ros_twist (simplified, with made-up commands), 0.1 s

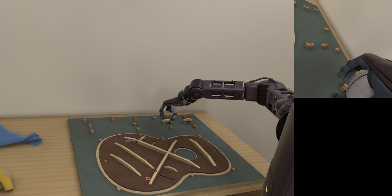R 506 -480 67, 6 -3 -100, 97 -25 6, 30, tips 13 18 105, 20 60 106, 5 61 105, -8 34 56, -18 32 50. Base. Camera 206 566 558, 34 -87 -35, -91 -40 13

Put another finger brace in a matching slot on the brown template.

twist: {linear: {x: 0.024, y: -0.070, z: -0.005}, angular: {x: 0.02, y: 0.01, z: -0.76}}
gripper: {position: 0.030}
thumb: {thumb_x: 0.000, thumb_y: 0.000, thumb_z: 0.000}
index: {index_x: 0.000, index_y: 0.000, index_z: 0.000}
middle: {middle_x: 0.000, middle_y: 0.000, middle_z: 0.000}
ring: {ring_x: 0.000, ring_y: 0.000, ring_z: 0.000}
little: {little_x: 0.000, little_y: 0.000, little_z: 0.000}
cmd_vel: {linear: {x: 0.000, y: 0.000}, angular: {z: 0.00}}
